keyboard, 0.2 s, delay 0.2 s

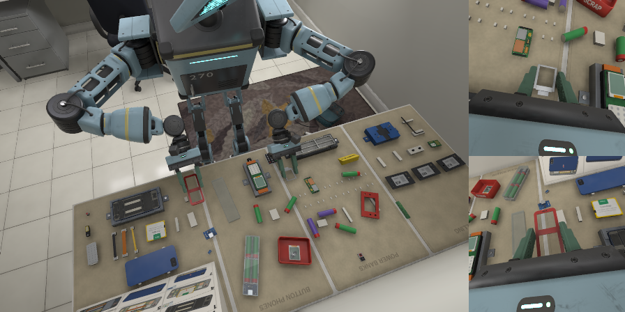R -162 779 360, 27 58 -77, -94 -1 -34, 46. L 182 853 447, 24 67 -70, -95 0 -32, 38. Camera 869, -3 85 52, 100 3 0

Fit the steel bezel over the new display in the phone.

R> x9 L> r5 x38
